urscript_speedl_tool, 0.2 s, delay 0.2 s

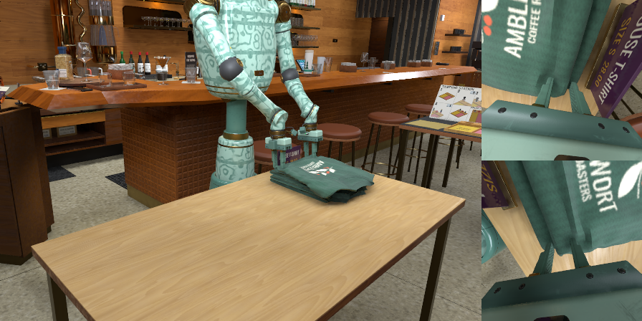R 179 510 1579, 8 99 -11, 69 -13 -71, 32. L 344 511 1749, 8 99 -8, -69 11 72, 32. Base. Camera 597, 1 30 95, 100 -3 0

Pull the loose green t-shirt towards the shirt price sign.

speedl(in_tool([0.003, -0.003, -0.014, 0.03, 0.02, 0.00]), a=5) # right
rq_move(180) # right
speedl(in_tool([0.002, 0.007, -0.009, -0.02, 0.00, 0.00]), a=5) # left
rq_move(180) # left
set_base([0.000, 0.000, 0.00])
